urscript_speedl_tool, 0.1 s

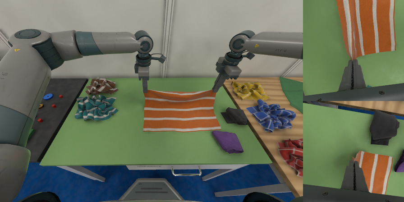R 365 437 478, 0 100 -1, 1 -1 -100, 3. L -36 437 474, 0 100 0, 1 0 -100, 3. Base. Head 0 48. Camera 1367, 0 75 67, 100 0 0

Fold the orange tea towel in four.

speedl(in_tool([0.002, -0.070, 0.058, 0.00, 0.00, 0.00]), a=5) # right
rq_move(252) # right
speedl(in_tool([0.003, -0.078, 0.065, 0.00, 0.00, 0.00]), a=5) # left
rq_move(254) # left
set_base([0.000, 0.000, 0.00])
set_head([0.00, 0.00])
